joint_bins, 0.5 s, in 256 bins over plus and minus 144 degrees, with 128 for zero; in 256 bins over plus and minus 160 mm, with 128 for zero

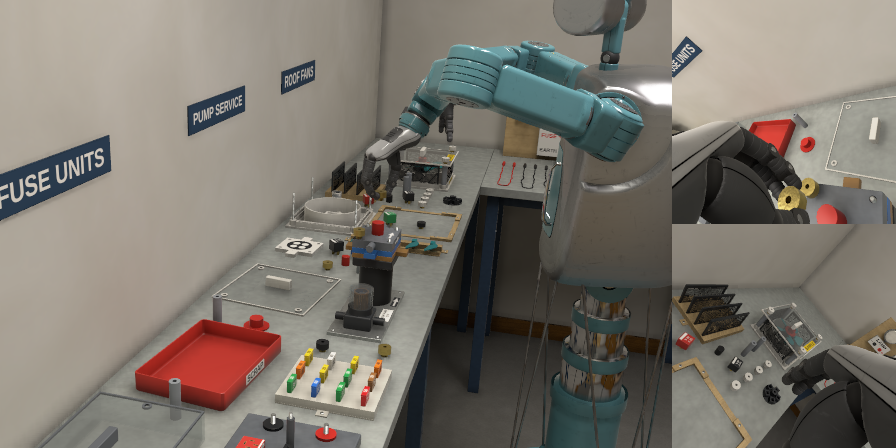R joints 111 62 -100 123 70 -115 129, 427 -361 270, 0 0 -100, 26 -97 0, 96, tips 15 -12 123, 24 105 124, 6 106 125. L joints 120 35 -114 117 73 -93 126, 482 205 251, 0 -1 -100, -69 -72 0, 16, tips 15 -31 124, 24 -61 125, 7 -63 125. Torso joints 327. Base. Camera 166 1733 699, 25 -92 -32, -96 -27 4

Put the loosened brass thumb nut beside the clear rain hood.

128 128 128 128 128 128 128 255 128 128 128 128 128 128 128 128 128 125 145 124 124 118 156 85 3 128 128 128 128 128 128 128 128 128 127 128 128 128
